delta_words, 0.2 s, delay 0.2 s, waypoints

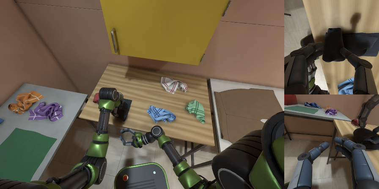R -129 795 245, -92 21 34, 29 -26 92, 14, tips 0 -16 145, 12 15 147, -12 15 147. L -165 753 396, -8 98 -16, 41 18 89, 43, tips 0 31 146, 12 -30 147, -12 -30 147. Base. Head -9 54. Camera 1595, 0 81 58, 100 0 0

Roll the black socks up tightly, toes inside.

R right 0t500499501i500500500m500500500 L left 4 down 4 near 8 tipaway 7 tipright 3 open 11t500505500i500494500m500494500 B500500500 E500500
